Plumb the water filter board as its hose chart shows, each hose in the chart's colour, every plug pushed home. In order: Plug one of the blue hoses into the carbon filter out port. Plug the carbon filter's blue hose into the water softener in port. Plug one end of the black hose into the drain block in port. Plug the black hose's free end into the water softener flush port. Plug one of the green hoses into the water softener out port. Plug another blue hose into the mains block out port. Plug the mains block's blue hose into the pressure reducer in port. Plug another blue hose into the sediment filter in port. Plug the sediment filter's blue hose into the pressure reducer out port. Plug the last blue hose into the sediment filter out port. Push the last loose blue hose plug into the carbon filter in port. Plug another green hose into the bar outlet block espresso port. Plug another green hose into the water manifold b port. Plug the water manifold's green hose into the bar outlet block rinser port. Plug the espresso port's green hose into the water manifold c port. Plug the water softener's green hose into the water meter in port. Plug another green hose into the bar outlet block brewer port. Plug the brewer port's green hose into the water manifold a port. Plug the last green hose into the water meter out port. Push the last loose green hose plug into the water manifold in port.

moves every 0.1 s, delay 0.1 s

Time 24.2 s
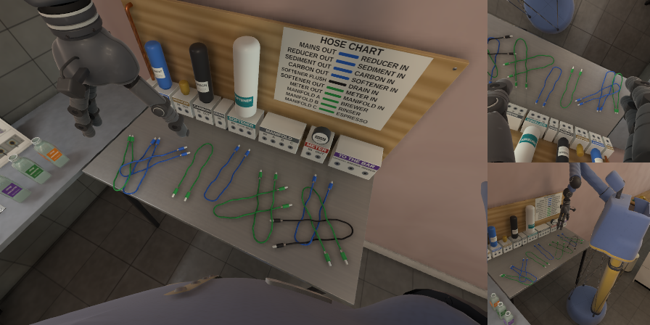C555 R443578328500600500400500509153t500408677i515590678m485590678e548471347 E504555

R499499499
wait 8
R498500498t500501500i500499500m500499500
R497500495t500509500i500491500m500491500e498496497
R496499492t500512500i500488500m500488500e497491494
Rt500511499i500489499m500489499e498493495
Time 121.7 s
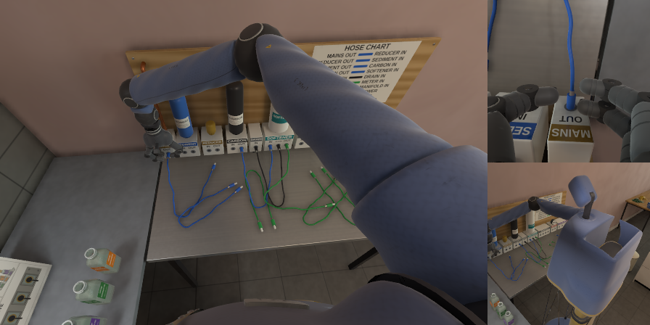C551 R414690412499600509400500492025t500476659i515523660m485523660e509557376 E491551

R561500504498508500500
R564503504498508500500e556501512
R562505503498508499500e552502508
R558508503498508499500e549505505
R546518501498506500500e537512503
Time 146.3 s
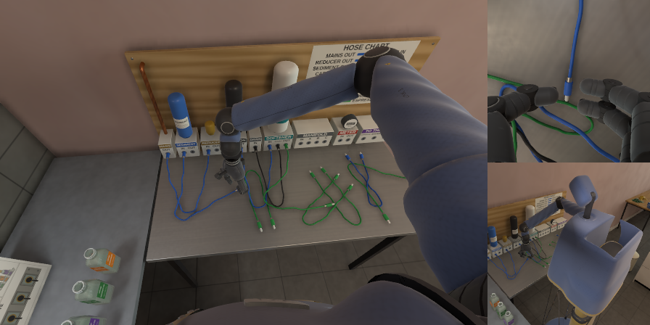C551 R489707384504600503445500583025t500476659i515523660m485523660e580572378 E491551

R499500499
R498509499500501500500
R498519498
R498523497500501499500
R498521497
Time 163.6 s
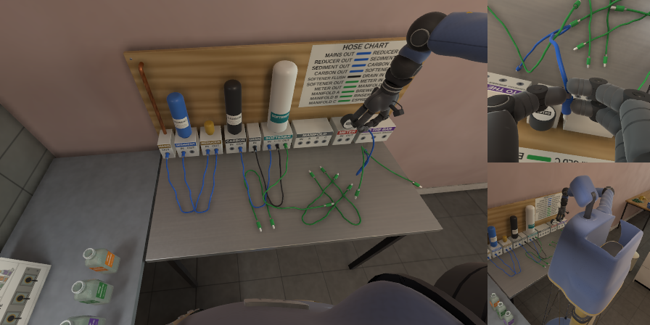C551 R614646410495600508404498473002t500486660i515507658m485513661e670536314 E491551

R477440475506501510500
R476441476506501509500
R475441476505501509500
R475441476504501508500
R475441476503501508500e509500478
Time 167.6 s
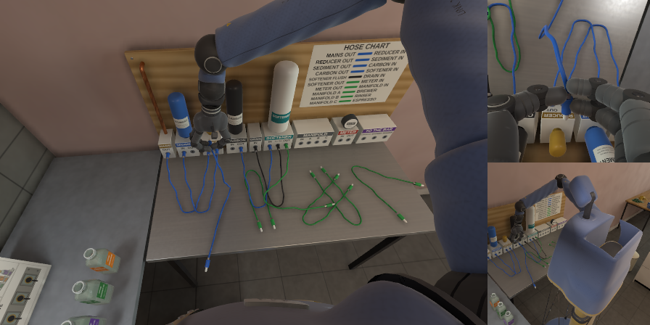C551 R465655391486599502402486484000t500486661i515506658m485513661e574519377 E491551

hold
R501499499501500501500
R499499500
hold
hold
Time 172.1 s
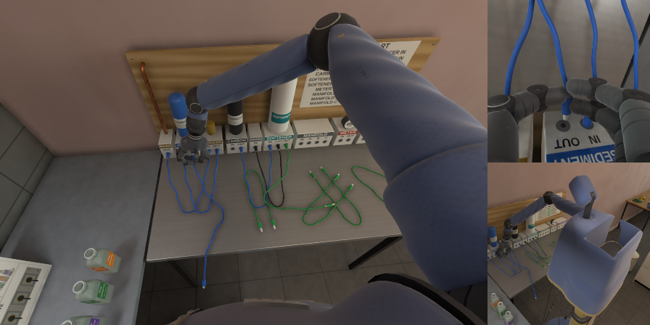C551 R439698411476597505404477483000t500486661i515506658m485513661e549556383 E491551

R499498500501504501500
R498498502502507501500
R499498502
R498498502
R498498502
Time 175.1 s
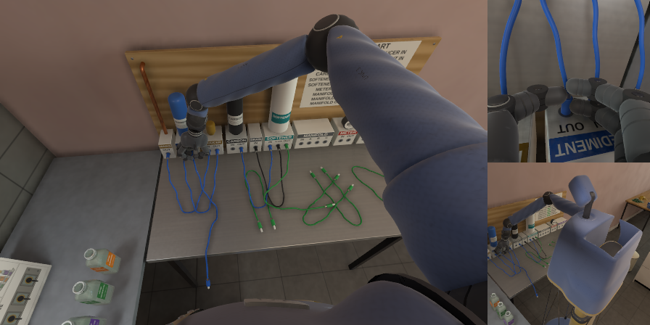C551 R438698417475596508404476489000t500486661i515506658m485512661e548557382 E491551

Rm500480489
Rt500523483i500489493m500478488
hold
hold
hold
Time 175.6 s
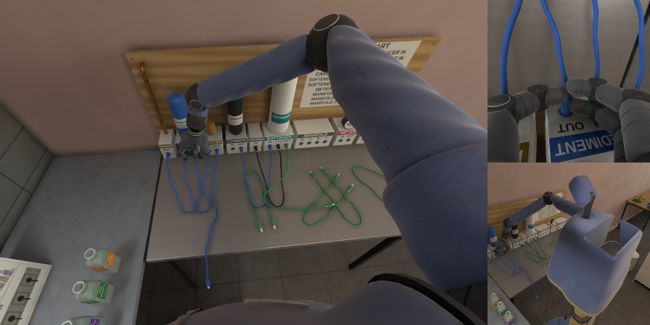C551 R438698417475596508404476488000t500487661i515506658m485512662e548556382 E491551

hold
Ri500488493
Rt500519486i500492495m500482490
Rt500507493i500502499m500494495
Rt500495498i500512502m500505498
Rt500492499i500514502m500508498
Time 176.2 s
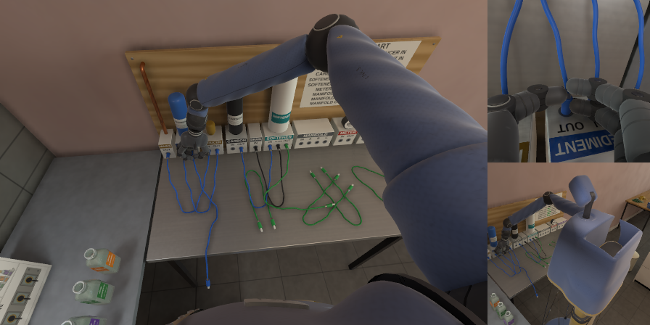C551 R438697417475597508404476488001t500486661i515507658m485512662e548556382 E491551

Rt500491499i500513502m500509499
Rt500495499i500506501m500506500
Rt500499499m500502500
Rt500501499i500499500m500499500
R501492496
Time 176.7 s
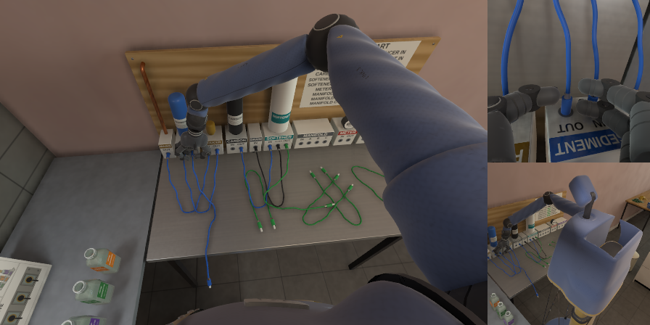C551 R438697417475597508404476488021t500478659i515521660m485521660e548556383 E491551

R504482492t500501500e506489501
R508477483500494499500i500499500e509482501
R510479473500485498500e509479501
R510487467500476498500e504479500
R509498463499468497500
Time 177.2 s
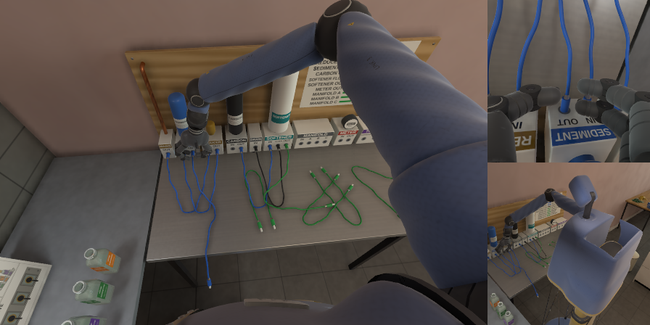C551 R441690410475597506405477478019t500479659i515520660m485520660e552549383 E491551

R507503461499465496500
R507504460500464496500e483485498
R508503460501463496500e481483498
R509503459501463496500e480489498
R508501460501464497500e485497499
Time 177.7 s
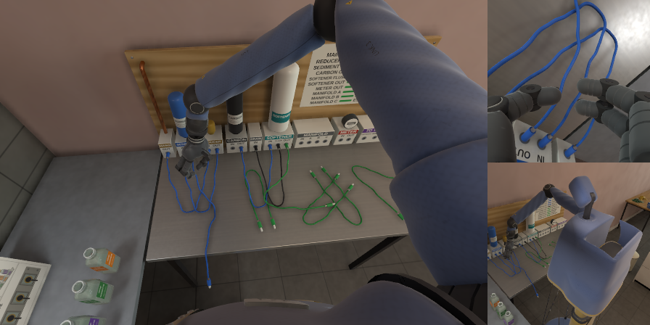C551 R446690389482598492436483425018t500479659i515519660m485520660e547538382 E491551

R508504458502464497500e484499499
R508503459503464497500e481496498
R507503460503464497500e485502499
R507504459502464498500e483501498
R508503459503464499500e480497497
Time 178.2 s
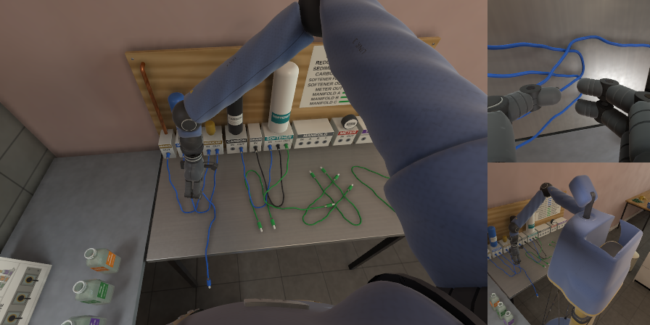C551 R451693368494599489497489401018t500479659i515519660m485520660e539536382 E491551

R508503459503464499500e487506499
R508503459503464499500e494518501
R509504458503464500500e492516500
R509503458503464500500e484505498
R508503459503464501500e482503497
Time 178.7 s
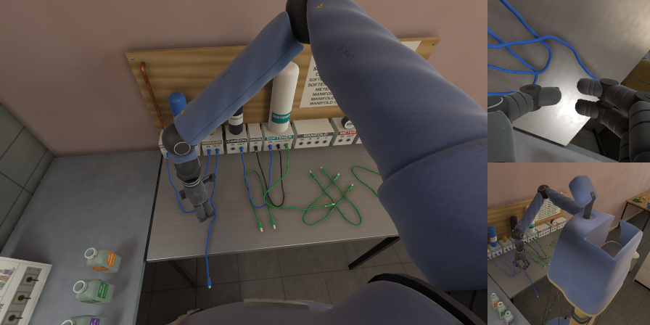C551 R456695346501600493561494421018t500479659i515519660m485520660e532540381 E491551

R508504459503464501500e489514499
R508510461503466502500e490521499
R507518466502470502500e486520498
R505524476501479501500
R501524488500490500500e501530501
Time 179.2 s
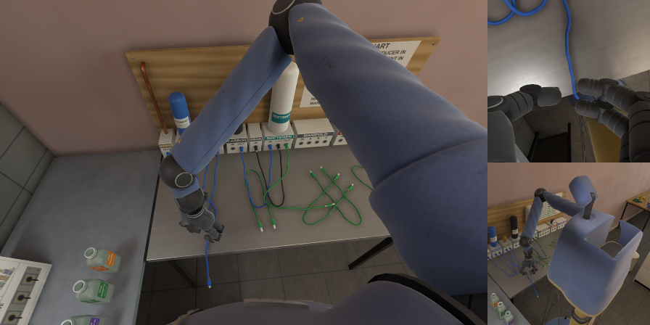C551 R460700326500600500596500473018t500479659i515519660m485520660e524546380 E491551

R500518496500497500500e510527503
R500507499
hold
hold
hold
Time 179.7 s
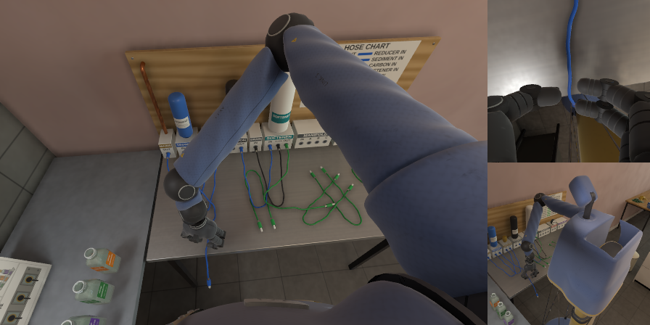C551 R461707323500600500598500483018t500479659i515519660m485520660e523555380 E491551

R499508499
R499517500e511525501
R498523500e516539500
R498523500e512534499
R499518499
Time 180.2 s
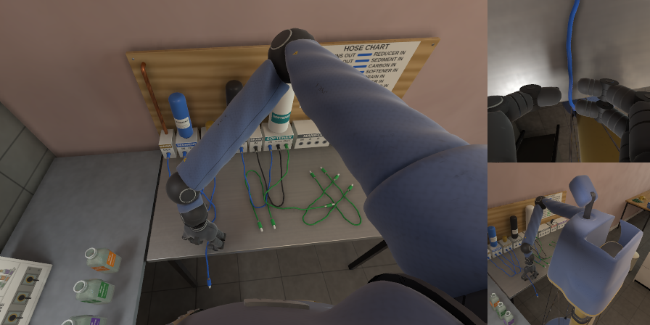C551 R461714323500600500598500483018t500479659i515519660m485520660e527565380 E491551

R499511499t500504500i500496500m500496501
R499506498t500505500i500495500
R499502499i500495500m500495500
Rt500504500i500495500m500495500
Rt500503500i500495500m500495500
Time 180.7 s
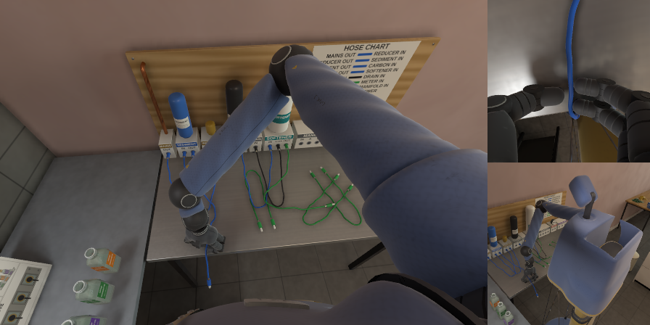C551 R460720323500600500598500483010t500483659i515515660m485516660e527571380 E491551

R499500499t500503500i500495500m500495500
R499500499t500504500i500495500m500495500
Rt500504500i500495500m500495500
Rt500500499i500494500m500494500
Rt500499499i500494499m500494499
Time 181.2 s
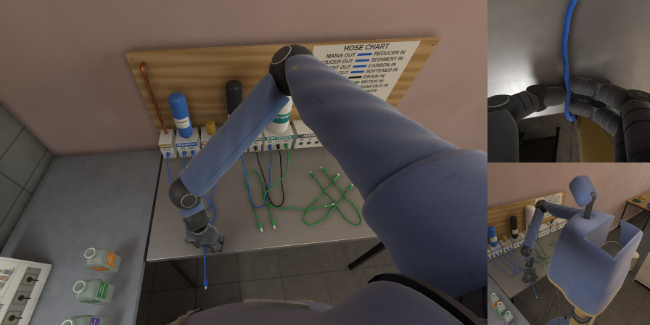C551 R460720323500600500598500483002t500486659i515510661m485511661e527571380 E491551

Ri500499499m500493499
Rt500505497i500496497m500496497
Rt500513493i500491494m500492494
R499500499t500519488i500485490m500487490
R499498499t500520487i500484490m500485490
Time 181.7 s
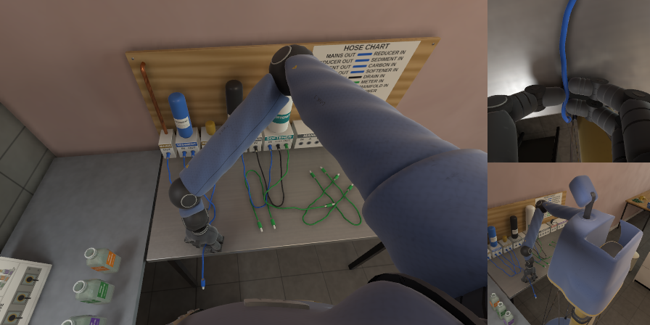C551 R460720323500600500598500483000t500486658i515508660m485507660e527571380 E491551

R499495499
R500492499t500517489
R500488499m500486492
R500484499
R501487503500503500500
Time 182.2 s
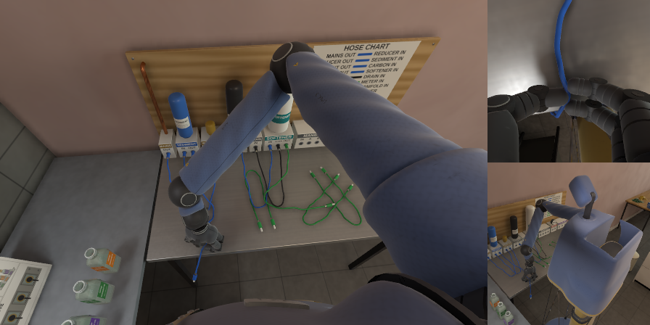C551 R461718323500600500598500482000t500488657i515507659m485505658e528569380 E491551

R504489508500507500500i500484491
R507480513500513500500
R510470517500517500500
R511474520500523500500e528480505
R512485522500529499500
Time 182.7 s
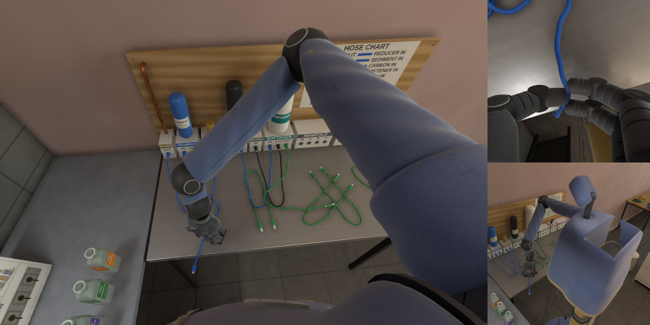C551 R464707328499600500594501465000t500488657i515506659m485505659e536561382 E491551

R511496521499531499500
R511503521500531500500t500518489
R511508520500532500500
R511510519500531500500e525512499
R510511519501530500500t500518488m500486491
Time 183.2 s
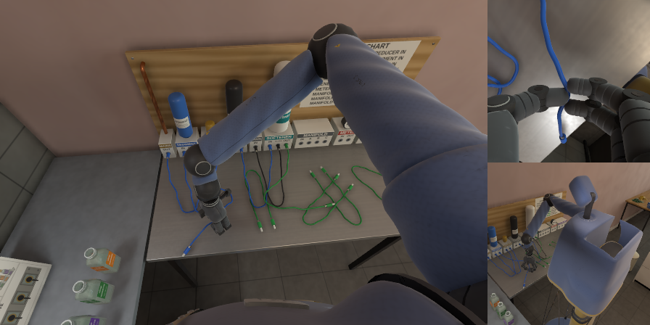C551 R470705340500600499560500420000t500488657i515507659m485505659e551562383 E491551

R510513519501530500500
R510518518500529500500
R510520518500526500500
R507520513501518500500
R504516507501510500500t500517489m500486492e506511498
